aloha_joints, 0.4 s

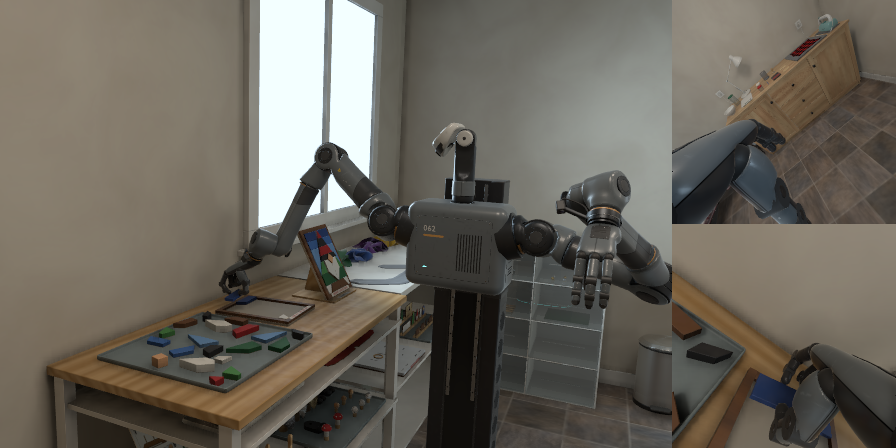R joints 21 137 -98 116 37 -21 138, 163 -730 63, 0 1 -100, -4 -100 -1, 15, tips 17 25 108, 26 67 109, 6 45 65, -13 42 58. L joints 11 73 23 129 74 -98 34, 479 371 316, 0 0 -100, -100 0 0, 96, tips 17 13 122, 29 -106 123, 6 -107 125, -18 -107 121. Torso joints 625. Base. Camera 1663 439 603, -87 -46 -15, -47 88 3
[0.200, 1.270, 0.402, 2.250, 1.291, -1.702, 0.586, 1.00, 0.017, 0.013, 0.122, 0.029, -0.106, 0.123, 0.006, -0.107, 0.125, -0.018, -0.107, 0.121, 0.361, 2.397, -1.717, 2.025, 0.649, -0.368, 2.405, 0.15, 0.017, 0.025, 0.108, 0.026, 0.067, 0.109, 0.006, 0.045, 0.065, -0.013, 0.042, 0.058, 0.625, 0.000, 0.000, 0.000]

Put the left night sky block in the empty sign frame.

[0.199, 1.269, 0.403, 2.250, 1.291, -1.702, 0.586, 1.00, 0.017, 0.013, 0.122, 0.029, -0.106, 0.123, 0.006, -0.107, 0.125, -0.018, -0.107, 0.121, 0.447, 2.343, -1.851, 1.970, 0.502, -0.364, 2.524, 0.00, 0.018, 0.028, 0.107, 0.026, 0.064, 0.108, 0.006, 0.045, 0.065, -0.013, 0.041, 0.059, 0.625, 0.000, 0.000, 0.000]
